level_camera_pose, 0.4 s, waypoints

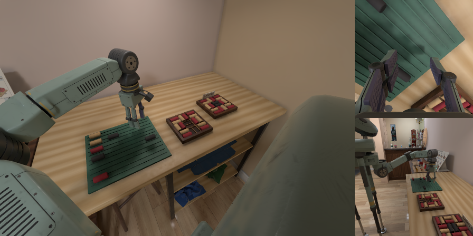R -169 389 448, 0 100 0, 30 0 95, 54. Base. Camera 473, 0 65 76, 100 0 0
R458597362500600500530500595054 B500500500

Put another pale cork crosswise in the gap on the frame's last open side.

R433599352500600500567500574054
